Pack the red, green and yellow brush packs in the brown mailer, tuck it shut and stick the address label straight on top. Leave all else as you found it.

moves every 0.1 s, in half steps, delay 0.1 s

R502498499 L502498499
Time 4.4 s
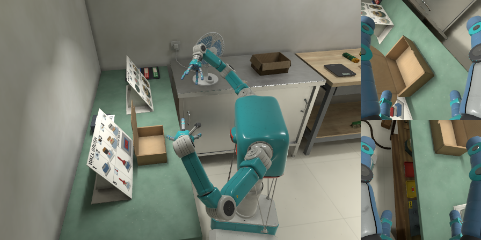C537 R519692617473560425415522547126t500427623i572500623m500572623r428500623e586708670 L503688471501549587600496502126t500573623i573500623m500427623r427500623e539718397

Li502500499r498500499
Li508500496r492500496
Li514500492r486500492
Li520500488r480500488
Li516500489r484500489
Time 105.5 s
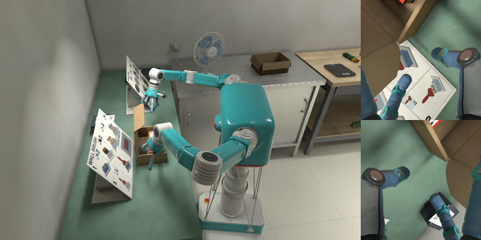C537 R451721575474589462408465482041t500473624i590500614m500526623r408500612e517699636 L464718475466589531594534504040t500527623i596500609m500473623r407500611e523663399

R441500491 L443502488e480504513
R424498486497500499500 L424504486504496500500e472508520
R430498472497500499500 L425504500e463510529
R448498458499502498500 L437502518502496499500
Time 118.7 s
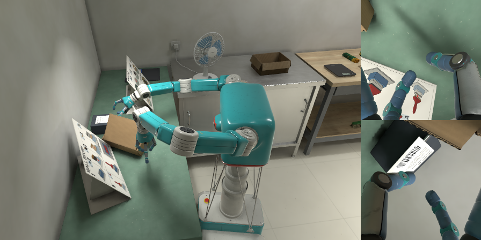C537 R400726580417553482447415494024t500482623i598500607m500519623r404500608e510705618 L457720482500600500599500512023t500518623i596500608m500482623r404500609e504656427

R522500504i497500502
R531500503500502500500
R533498502e513506532
R531500503i502500498
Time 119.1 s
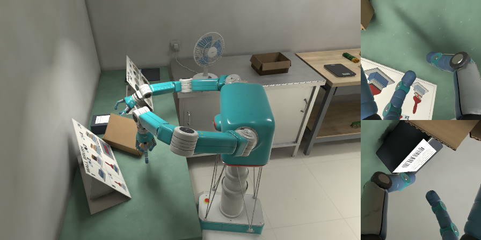C537 R405727581417553483447415495024t500482623i593500611m500519623r404500608e513707625 L457720482500600500599500512023t500518623i596500609m500482623r404500609e504657427

R532500505i503500498
R532500505
R532500505i502500499
R532500505i500500501
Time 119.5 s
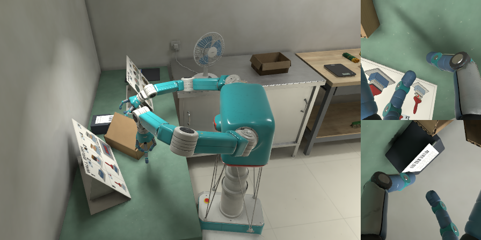C537 R411727582417553483447415494024t500482623i596500609m500519623r404500608e516709631 L457720482500600500599500512023t500518623i596500609m500482623r404500609e504657427

R532500505i501500500
R532498505
R532502505
R532500505i501500499
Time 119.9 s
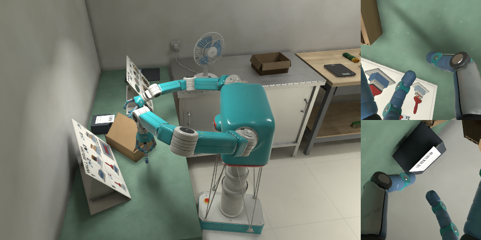C537 R418728583417553483447415494024t500482623i596500609m500519623r404500608e520711636 L457720481500600500599500512023t500518623i596500609m500482623r404500609e504657427

R534500504i503500497
R538498507i503500497
R542498507
R553494510i501500499e525498534
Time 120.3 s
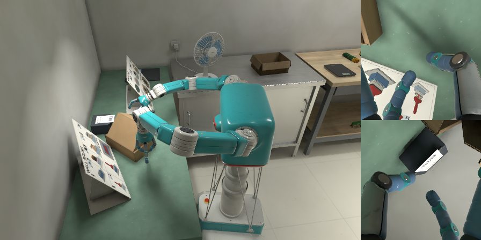C537 R426728584417553483447415494024t500482623i596500609m500519623r404500608e524713641 L457720481500600500599500512023t500518623i596500609m500482623r404500609e504657427

R564492509
R568490509
R570490508
R571492509
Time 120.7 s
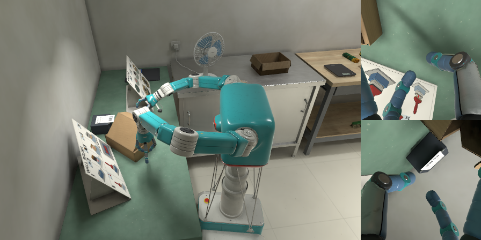C537 R439727586417553483447415494024t500482623i596500609m500519623r404500608e531713649 L457720482500600500599500512023t500518623i596500609m500482623r404500609e504657427

R569492510
R567492509
R566492508
R554494507e528490523
